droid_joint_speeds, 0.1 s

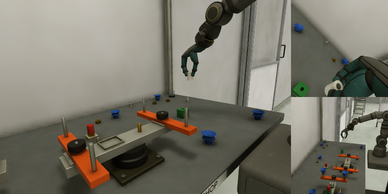R joints -3 -10 -10 123 -1 30 -1, 453 -35 174, 0 -1 -100, 100 -9 0, 14, tips 13 25 104, 18 51 105, 3 53 105. Torso joints 519. Base. Camera 58 506 247, 76 -61 -23, -63 -77 -6

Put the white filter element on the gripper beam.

[-0.17, -0.12, 0.55, 0.20, -0.19, -0.03, 0.51, 1.00, 0.000, 0.000, 0.000, 0.000, 0.000, 0.000, 0.000, 0.000, 0.000, 0.000, 0.000, 0.000, 0.00]
